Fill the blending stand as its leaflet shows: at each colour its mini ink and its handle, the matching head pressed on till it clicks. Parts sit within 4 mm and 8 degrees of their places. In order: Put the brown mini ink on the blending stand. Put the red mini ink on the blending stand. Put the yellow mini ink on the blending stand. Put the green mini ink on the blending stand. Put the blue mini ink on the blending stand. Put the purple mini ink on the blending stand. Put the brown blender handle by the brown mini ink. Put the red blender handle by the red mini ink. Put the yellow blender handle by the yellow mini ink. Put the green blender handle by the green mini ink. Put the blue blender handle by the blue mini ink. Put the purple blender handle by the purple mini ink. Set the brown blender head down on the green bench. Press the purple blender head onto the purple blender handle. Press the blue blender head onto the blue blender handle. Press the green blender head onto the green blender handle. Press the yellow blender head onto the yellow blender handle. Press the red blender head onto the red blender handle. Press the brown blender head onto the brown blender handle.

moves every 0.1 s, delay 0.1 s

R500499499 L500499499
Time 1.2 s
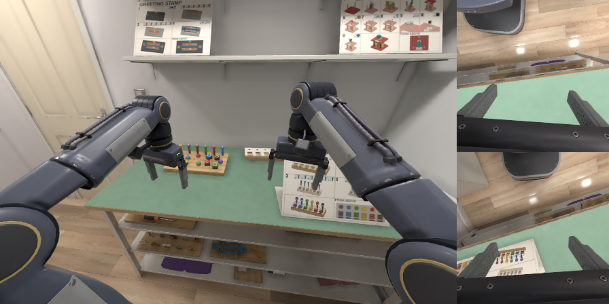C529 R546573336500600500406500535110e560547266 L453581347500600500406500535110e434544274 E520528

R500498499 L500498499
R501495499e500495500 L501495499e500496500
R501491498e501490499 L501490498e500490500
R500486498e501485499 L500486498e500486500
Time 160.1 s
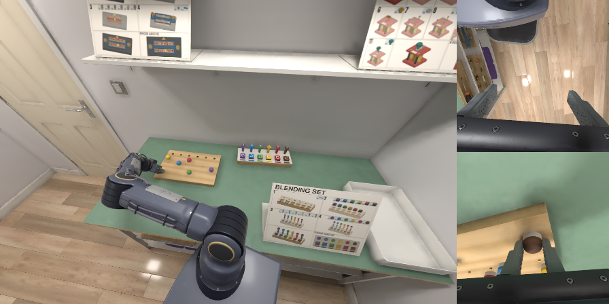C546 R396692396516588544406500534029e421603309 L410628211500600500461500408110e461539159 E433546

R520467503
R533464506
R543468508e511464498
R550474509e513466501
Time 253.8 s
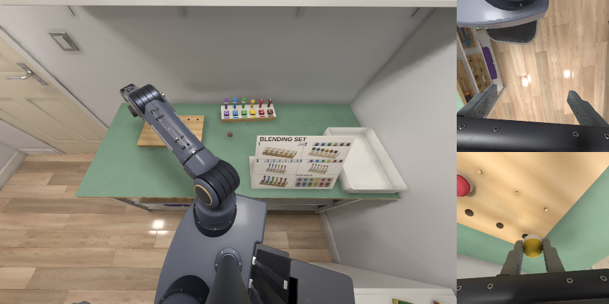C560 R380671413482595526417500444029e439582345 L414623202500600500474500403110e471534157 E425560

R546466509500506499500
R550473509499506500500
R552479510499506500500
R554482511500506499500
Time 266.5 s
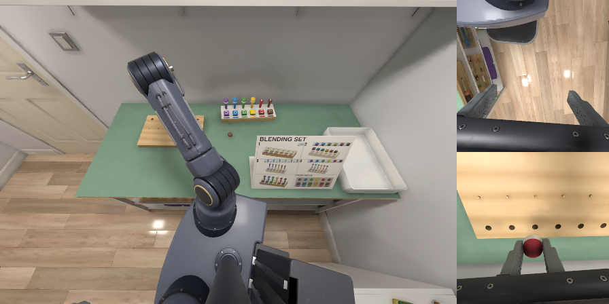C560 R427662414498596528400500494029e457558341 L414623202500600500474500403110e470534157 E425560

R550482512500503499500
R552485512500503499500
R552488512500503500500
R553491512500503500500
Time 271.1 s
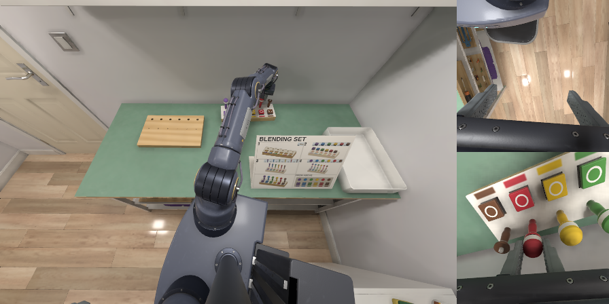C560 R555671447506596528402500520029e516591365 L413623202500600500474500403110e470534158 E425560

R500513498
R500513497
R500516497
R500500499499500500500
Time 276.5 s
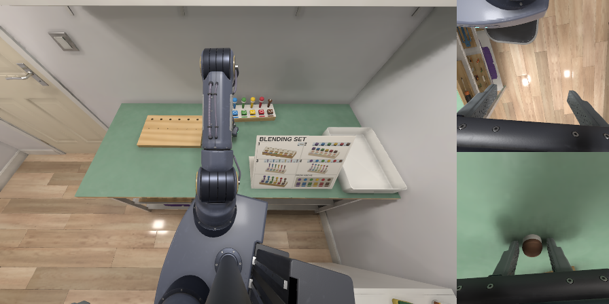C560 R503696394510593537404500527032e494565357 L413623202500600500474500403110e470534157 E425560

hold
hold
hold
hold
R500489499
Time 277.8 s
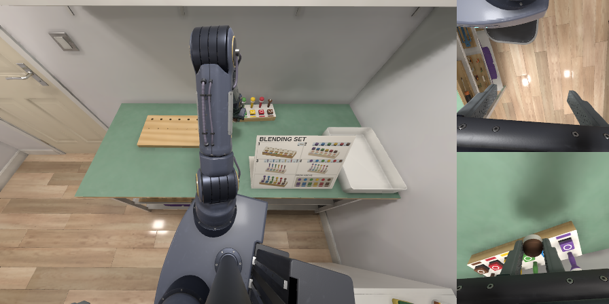C560 R515664403511593536404500528029e494546339 L413623202500600500474500403110e470534157 E425560

R537479530
R539486532
R541491533
R541495532500501500500
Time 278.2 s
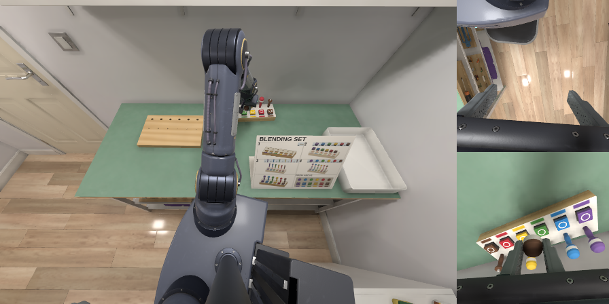C560 R531658417511593536404500529029e501550344 L413623202500600500474500403110e470534157 E425560

R541498532
R541500533501501499500
R540501532
R541502532
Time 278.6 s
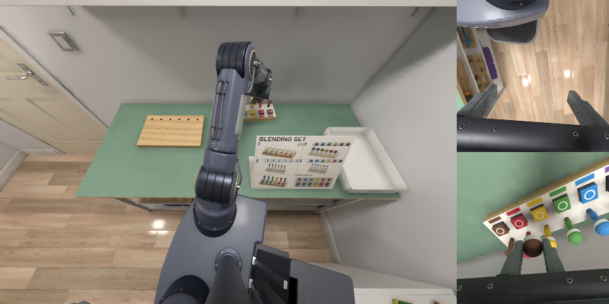C560 R548658431512593536405501530029e508562353 L413623202500600500474500403110e470534157 E425560

R541504532500501500500
R539508531
R537512529
R525514521
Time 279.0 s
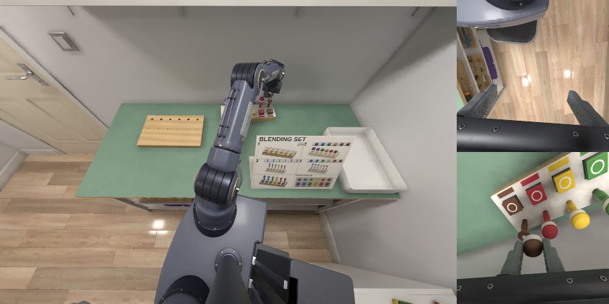C560 R565662444512593534405501531029e519582361 L413623202500600500474500403110e470534157 E425560

R514515512
R506509505
hold
hold
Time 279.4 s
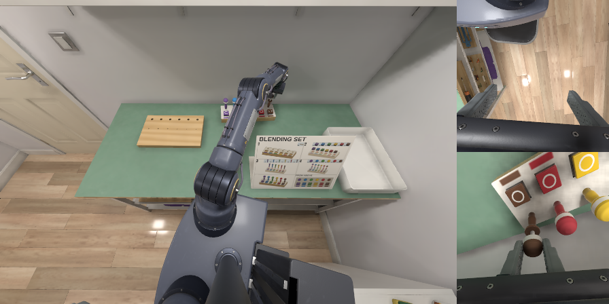C560 R569666447512593535405501531029e523590362 L413623201500600500474500403110e470534157 E425560

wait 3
R499502499
R499506499
R499508499
R500507500
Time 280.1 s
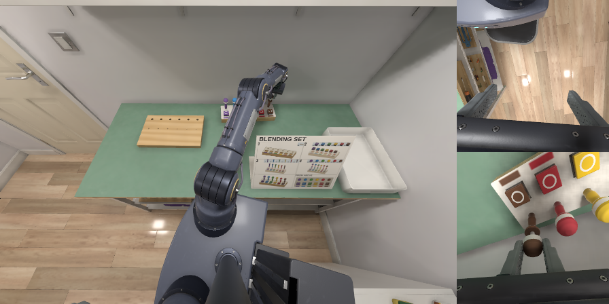C560 R569668448512593535405501531029e523591363 L413623201500600500474500403110e470534157 E425560

R500505499
R500504499
hold
R500501499500501500500
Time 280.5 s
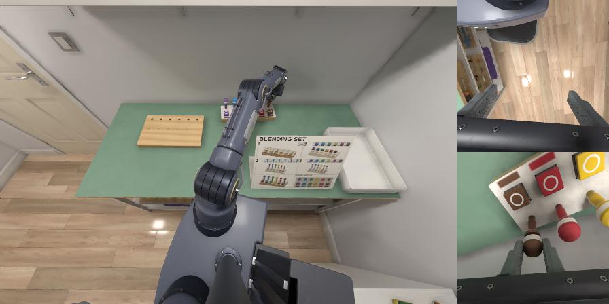C560 R569670448512593536405501531029e523593363 L413623201500600500474500403110e470534157 E425560

hold
hold
R499503498
R499504498
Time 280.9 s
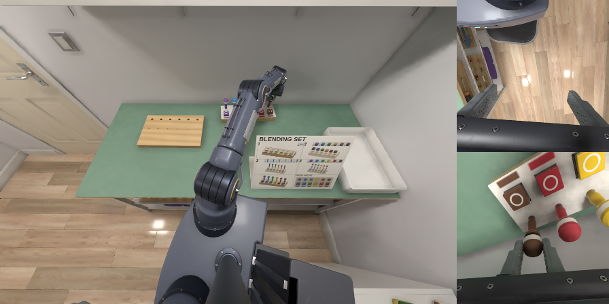C560 R569670448513593536405501532029e523593363 L413623202500600500474500403110e470534157 E425560

R499504498
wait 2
R499505498
R499507498
R499508498
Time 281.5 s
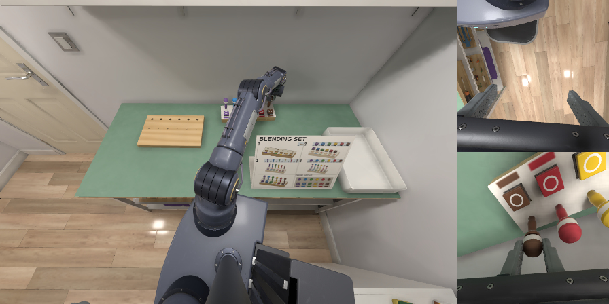C560 R569671448513592536405501532029e523593363 L413623202500600500474500403110e470534157 E425560

R499510497
R499512497
R499514497
R499514498
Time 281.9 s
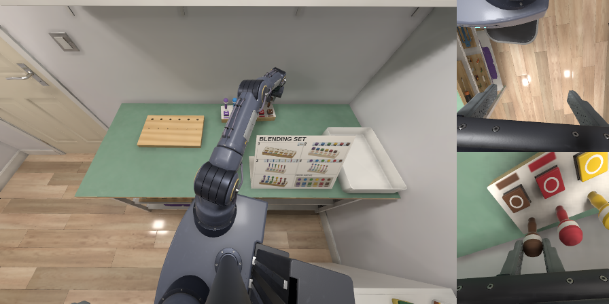C560 R569672448513592537405501532029e523593364 L413623202500600500474500403110e470534158 E425560

R500500498499500500500
hold
hold
hold
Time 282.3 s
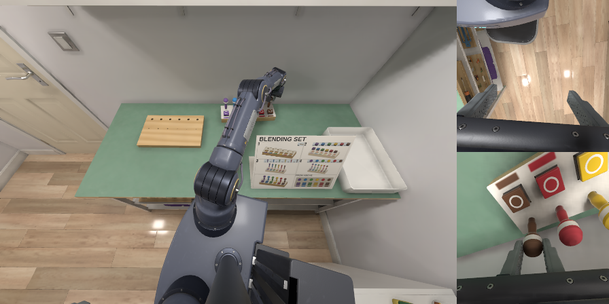C560 R569672448513592536405501532029e522592363 L413623202500600500474500403110e470534157 E425560

hold
hold
R500500498499500501514
hold
hold
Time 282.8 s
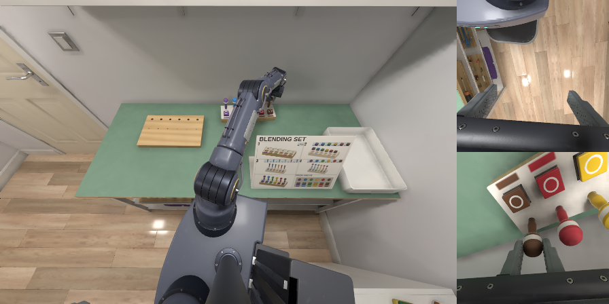C560 R569672448512593536405500532029e523593363 L413623202500600500474500403110e470534157 E425560

R499500497
hold
hold
hold
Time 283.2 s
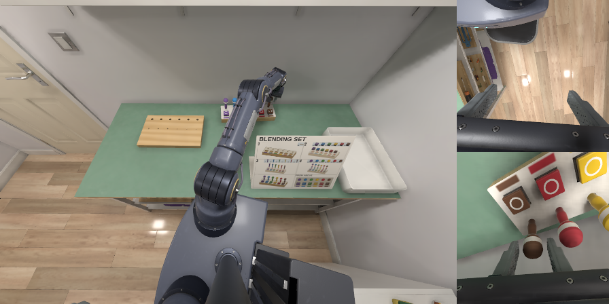C560 R569672447512593535405500532043e523593363 L413623201500600500474500403110e470534157 E425560

hold
R500489499499498500500
R499477497498497500540
R499462493496495501540
R498454488495494502540
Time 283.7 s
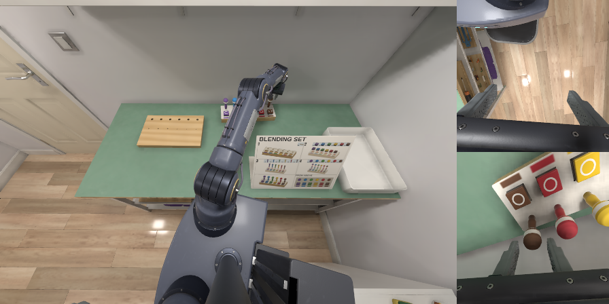C560 R568663446510594533404501528043e523589362 L413623201500600500474500403110e470534157 E425560

R497449481494493502540
R493452474494492502540
R488458467494492501540
R481464463493492501528
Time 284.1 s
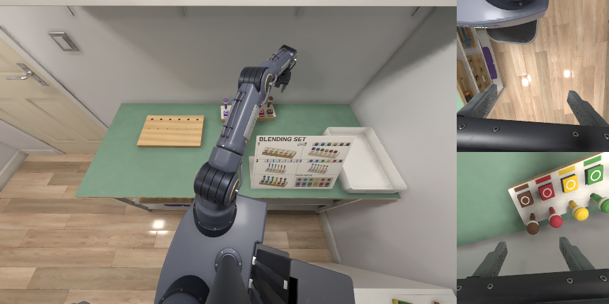C560 R566644436505596526401500517087e521573356 L413623201500600500474500403110e470534157 E425560

R470474463493493501500
R460485467493493501500
R452493474493492501500
R448498480493492501500
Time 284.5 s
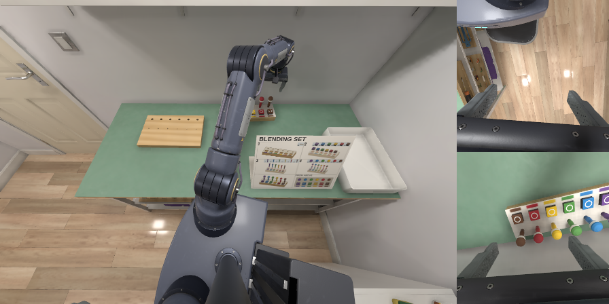C560 R550636423501599517400500506110e511557348 L413623202500600500474500403110e470534157 E425560

R447502485493493500500
R450504487494493500500
R460508489495495500500
R475509492497497500500
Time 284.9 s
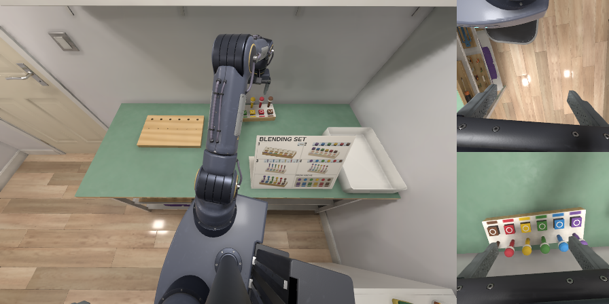C560 R530638417500600509400501496110e503551344 L413623202500600500474500403110e470534157 E425560

R488506496498498500500
hold
hold
hold
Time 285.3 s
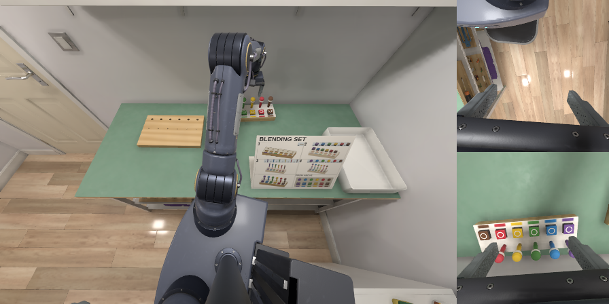C560 R527640416500600507400501494110e502551344 L413623202500600500474500403110e470534157 E425560

hold
hold
hold
hold
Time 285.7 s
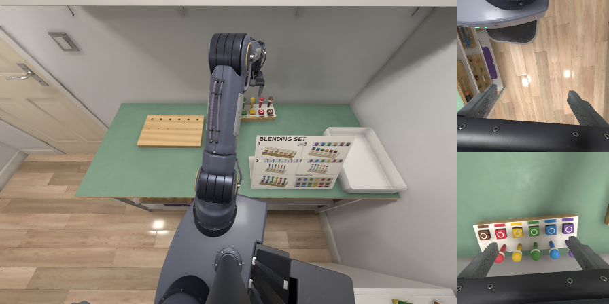C560 R527640416500600507400501494110e502551344 L413623202500600500474500403110e470534157 E425560

hold
hold
hold
hold
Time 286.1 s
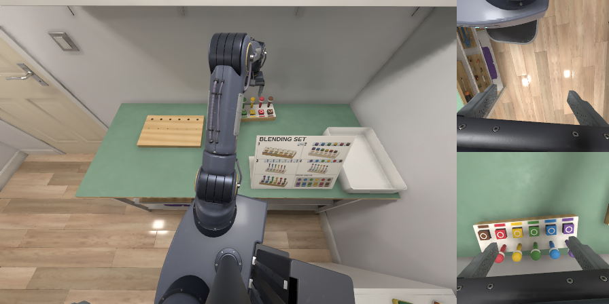C560 R527640416500600507400501494110e502551344 L413623202500600500474500403110e470534157 E425560

done
